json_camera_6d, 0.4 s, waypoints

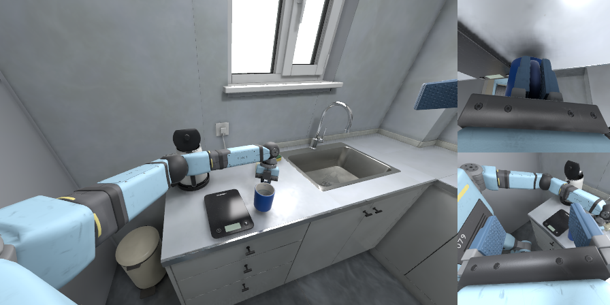R 286 -58 188, -92 -2 38, 34 -50 80, 94. L 162 162 688, -10 98 17, 96 14 -24, 14. Camera 562, 0 -86 -51
{"right": {"position": [0.286, -0.058, 0.188], "rotation": [-0.180, -0.863, -0.472, 0.335, -0.505, 0.796], "gripper": 0.094}, "left": {"position": [0.162, 0.162, 0.688], "rotation": [0.256, -0.141, 0.956, 0.961, 0.140, -0.237], "gripper": 0.014}}

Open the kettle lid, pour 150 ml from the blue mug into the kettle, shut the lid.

{"right": {"position": [0.286, -0.058, 0.187], "rotation": [-0.180, -0.863, -0.472, 0.335, -0.505, 0.795], "gripper": 0.094}, "left": {"position": [0.122, 0.085, 0.701], "rotation": [0.417, -0.134, 0.899, 0.899, 0.207, -0.386], "gripper": 0.000}}
